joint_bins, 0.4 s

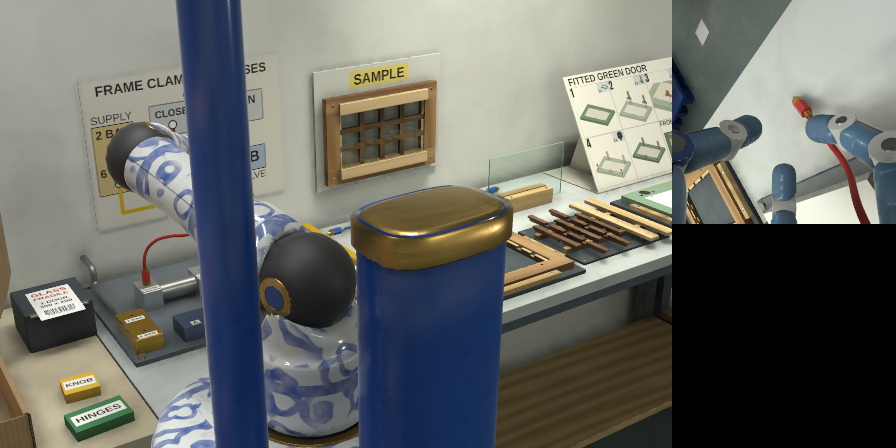R joints -16 74 -60 72 26 80 -48, 489 -222 915, -53 -33 -78, 80 11 -59, 35, tips 0 -26 146, 22 13 147, -23 13 147. Torso joints 583. Base. Camera -719 455 1587, 78 -50 -38, -54 -84 -2

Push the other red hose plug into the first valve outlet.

161 173 143 62 105 164 111 64 128 128 128 128 128 128 128 128 128 128 128 128 128
